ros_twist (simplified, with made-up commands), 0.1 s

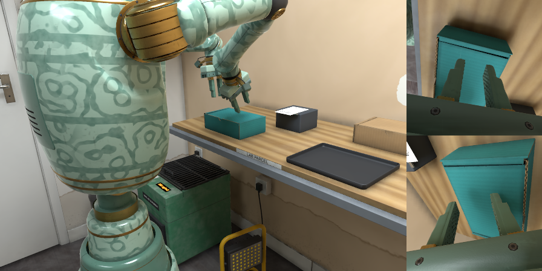R 535 33 137, 51 19 -84, -86 3 -51, 45. L 556 207 155, -1 -13 -99, 100 0 -1, 27. Base. Camera -241 -794 396, 55 77 -31, 80 -59 -5

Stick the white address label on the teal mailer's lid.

right_twist: {linear: {x: 0.109, y: -0.210, z: 0.032}, angular: {x: -0.28, y: -1.47, z: -0.25}}
right_gripper: {position: 0.041}
left_twist: {linear: {x: 0.000, y: 0.000, z: 0.000}, angular: {x: 0.00, y: 0.00, z: 0.00}}
left_gripper: {position: 0.027}
cmd_vel: {linear: {x: 0.000, y: 0.000}, angular: {z: 0.00}}
